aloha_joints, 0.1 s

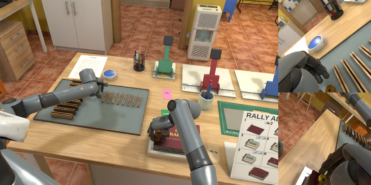R joints 57 51 -44 91 106 -85 -60, 569 -125 93, 0 -1 -100, -27 96 -1, 16, tips 17 30 123, 25 64 125, 6 62 124, -13 40 62. L joints 49 53 -49 82 37 -70 63, 716 328 47, 0 2 -100, -91 -41 -1, 37, tips 17 -20 124, 26 -73 125, 6 -73 125, -13 -40 67. Torso joints 555. Base. Camera 12 -329 870, 66 37 -65, 50 -86 3
[0.850, 0.931, -0.851, 1.429, 0.649, -1.218, 1.096, 0.38, 0.017, -0.020, 0.124, 0.026, -0.073, 0.125, 0.006, -0.073, 0.125, -0.013, -0.040, 0.067, 0.992, 0.892, -0.760, 1.580, 1.852, -1.479, -1.051, 0.17, 0.017, 0.030, 0.123, 0.025, 0.064, 0.125, 0.006, 0.062, 0.124, -0.013, 0.040, 0.062, 0.555, 0.000, 0.000, 0.000]

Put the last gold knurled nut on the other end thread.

[0.827, 0.916, -0.862, 1.411, 0.622, -1.187, 1.109, 0.37, 0.017, -0.022, 0.124, 0.026, -0.071, 0.125, 0.006, -0.072, 0.125, -0.013, -0.040, 0.067, 0.872, 1.038, -0.749, 1.843, 1.658, -1.178, -0.525, 0.01, 0.019, 0.043, 0.120, 0.024, 0.055, 0.122, 0.006, 0.055, 0.121, -0.013, 0.040, 0.060, 0.555, 0.000, 0.000, 0.000]
